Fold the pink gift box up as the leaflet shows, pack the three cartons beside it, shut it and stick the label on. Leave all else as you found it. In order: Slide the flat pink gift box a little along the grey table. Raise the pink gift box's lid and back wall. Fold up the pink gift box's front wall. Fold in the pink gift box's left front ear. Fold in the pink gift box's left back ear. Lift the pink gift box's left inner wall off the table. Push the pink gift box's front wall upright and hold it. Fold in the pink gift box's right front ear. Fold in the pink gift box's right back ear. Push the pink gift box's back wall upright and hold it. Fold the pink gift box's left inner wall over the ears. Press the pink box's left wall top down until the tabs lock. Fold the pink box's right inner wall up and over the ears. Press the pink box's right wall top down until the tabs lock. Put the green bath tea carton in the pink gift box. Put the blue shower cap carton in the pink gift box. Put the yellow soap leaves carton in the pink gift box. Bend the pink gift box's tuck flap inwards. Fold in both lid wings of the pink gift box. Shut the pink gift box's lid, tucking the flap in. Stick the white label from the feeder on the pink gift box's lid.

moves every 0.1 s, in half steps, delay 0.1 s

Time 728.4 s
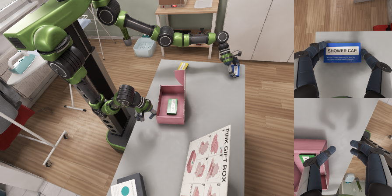C551 R464700376490599504401490499036t500473646i512526646m488526646e395701402 L613717459553583482460506409086t500552646i512452647m488446647e505657497

L494430499498502499500
L487410500498504499500
L461398497503504499500
L431400498504504500500
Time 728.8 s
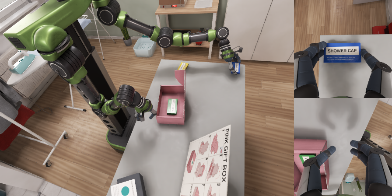C551 R464700376490599504401490499036t500473646i512526646m488526646e395701402 L612708458553583481459506409086t500552646i512452647m488446647e504659497

L395418494508502502500
L369438495510500503500
L352460494510498503500
L342474496510496503500
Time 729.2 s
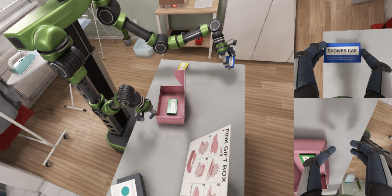C551 R464700376490599504401490499036t500473646i512526646m488526646e395701402 L598693458552584483457509410086t500552646i512452647m488446647e494671497

L336484498508494502500
L334490499506492501500
L334494499504492502500
L335496497501490503500
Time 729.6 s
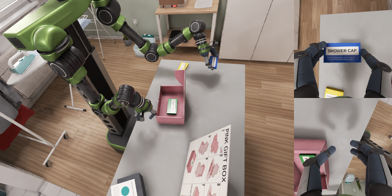C551 R464700376490599504401490499036t500473646i512526646m488526646e395701402 L571689457553584489460513409086t500552646i512452647m488446647e477685496

L336498498497490505500
L342498496495490506500
L355500496491490509500
L368500494489492512500
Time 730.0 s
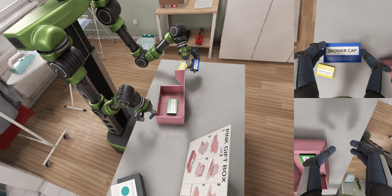C551 R464700376490599504401490499036t500473646i512526646m488526646e395701402 L543689457552585492465512407086t500552646i512452647m488446647e458695498

L379500490484494518500
L386496485482498522500
L393492480477502526500
L400486470473506529500
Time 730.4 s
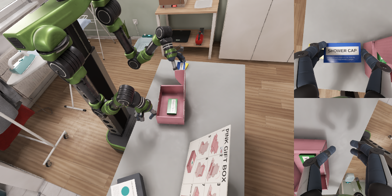C551 R464700376490599504401490499036t500473646i512526646m488526646e395701402 L522689455545588487469501405086t500552646i512452647m488446647e444699502

L413474459469508533500
L427464446464508535500
L442452429460506538500
L455446413459504539500
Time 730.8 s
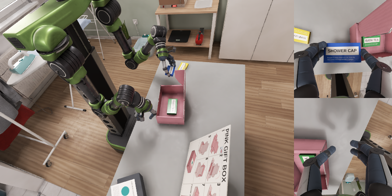C551 R464700376490599504400490499036t500473646i512526646m488526646e395701402 L506685448528591470467480408086t500552646i512452647m488446647e440700503

L465448403468502535500
L476458399479500527500
L485476400492496516500
L493490401500494504500
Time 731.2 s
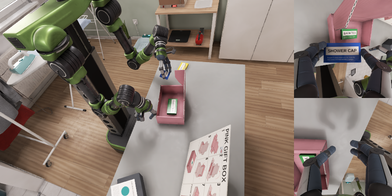C551 R464700376490599504401490499036t500473646i512526646m488526646e395701402 L499677432509587452473456415086t500552646i512452647m488446647e445698499

L500506405505492491500
L509520410508490480500
L516536418513490466500
L520552427521492457500
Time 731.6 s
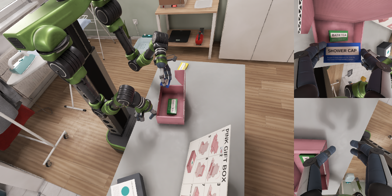C551 R464700376490599504401490499036t500473646i512526646m488526646e395701402 L499677416512588454476458413086t500552646i512452647m488446647e448697492

L523572435531494449500
L523584444537496447500
L516566465530498459500
L508536484
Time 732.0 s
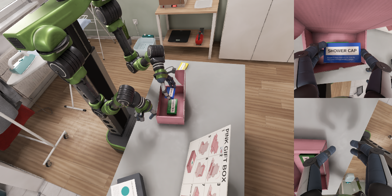C551 R464700376490599504401490499036t500473646i512526646m488526646e395701402 L504688404537588469471479407086t500552646i512452647m488446647e444697488

hold
hold
hold
L498500504
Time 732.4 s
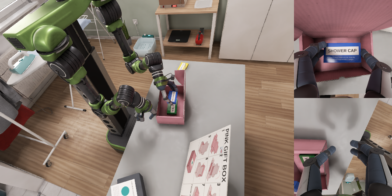C551 R464700376490599504400490499036t500473646i512526646m488526646e395701402 L505692402545586476470489405086t500552646i512452647m488446647e443697487

hold
hold
L498500504
hold
hold
L499500502
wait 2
L498536499512496495500
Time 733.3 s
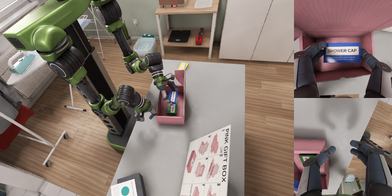C551 R464700376490599504400490499036t500473646i512526646m488526646e395701402 L505693402545586476470489405086t500552646i512452647m488446647e442697488

L497570496523494491500
L496592495525494486500
L496586495519494485500
L494568499511496488500
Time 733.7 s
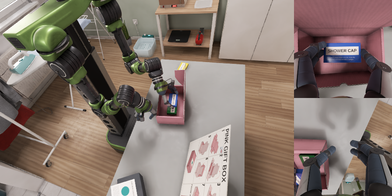C551 R464700376490599504400490499036t500473646i512526646m488526646e395701402 L505702401549586485472499404086t500552646i512452647m488446647e440698488

L495550502
L496526503502498496500
L498512504
hold
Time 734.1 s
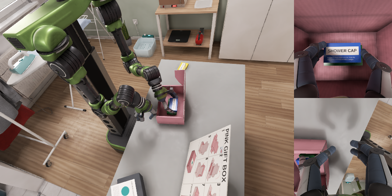C551 R464700376490599504400490499036t500473646i512526646m488526646e395701402 L505712401554584491474506404086t500552646i512452647m488446647e437699491

hold
Lt500496500i500502500m500505500
Lt500501500i500501500m500501500
Lt500502500i500498500m500499500
Lt500503500i500497500m500497500
Lt500503500i500495500m500496500
Lt500503500
Li500496500m500499500
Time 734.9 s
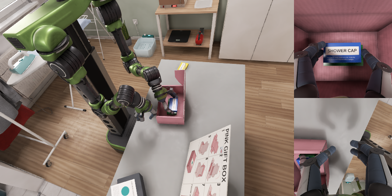C551 R464700376490599504400490499036t500473646i512526646m488526646e395701402 L505712401554584491474506404094t500556645i512448647m488442646e437699491

Li500497500m500501500
Lm500502500
Li500499500
Li500498500
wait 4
L500498500
hold
hold
hold
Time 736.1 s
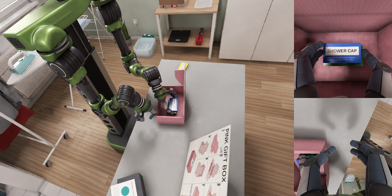C551 R464700376490599504400490499036t500473646i512526646m488526646e395701402 L505712401554584491474506404096t500557645i512444647m488443646e437699491

L499474502500502504500t500501500i500499500m500499500
L499450502499504511500
L501422503493506517500
L502412505488506523500m500501500
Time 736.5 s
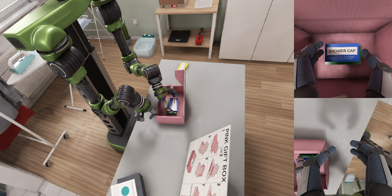C551 R464700376490599504400490499036t500473646i512526646m488526646e395701402 L505707401551585490473505404097t500558646i512444647m488443646e438698489

L502412510486506527500m500501500
L501416512486506527500
L501422516491506527500
L498424517496506525500
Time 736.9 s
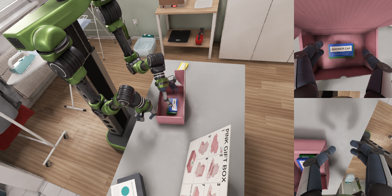C551 R464700376490599504400490499036t500473646i512526646m488526646e395701402 L505695402539590482470494405097t500558646i512443647m488443646e445696484

L499418520497506523500
L497414523497504519500t500499500i500501500m500502500
L495410531494498515500m500501500
L496412538493492512500i500501500m500501500
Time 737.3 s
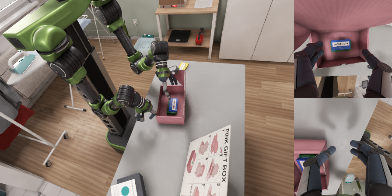C551 R464700376490599504400490499036t500473646i512526646m488526646e395701402 L504679405525594478468486406097t500558646i512444647m488444646e454692479

L498416546491484509500
L503422554489478508500m500501500
L514436568489468508500t500499500
L523450582489458508500
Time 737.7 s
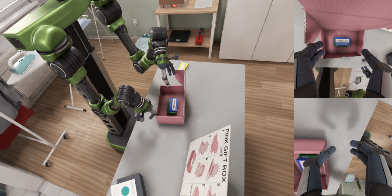C551 R464700376490599504400490499036t500473646i512526646m488526646e395701402 L504665413522594475478479405096t500557645i512444647m488444646e460688476

L533472596491450509500i500501500
L540490605494446511500i500500499m500501500
L543506608496446512500t500499500i500501500
L542516605499448511500
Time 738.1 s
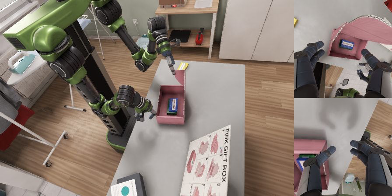C551 R464700376490599504400490499036t500473646i512526646m488526646e395701402 L510661429523594476507474404094t500556645i512445646m488445646e463689481

L541524603501448512500t500499500i500501500
L541532603505448512500i500501500m500502500
L543540611507446513500t500499500i500502500m500501500
L542548622509444514500i500501500m500502500
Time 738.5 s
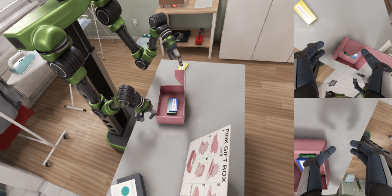C551 R464700376490599504400490499036t500473646i512526646m488526646e395701402 L518665447523596484538476411093t500556645i512446646m488446646e462692489

L543558629509442514500t500498500i500501500
L541570632509440514500t500499500i500501500
L540584627510442515500t500499500
L533600617510446516500t500499500i500501500
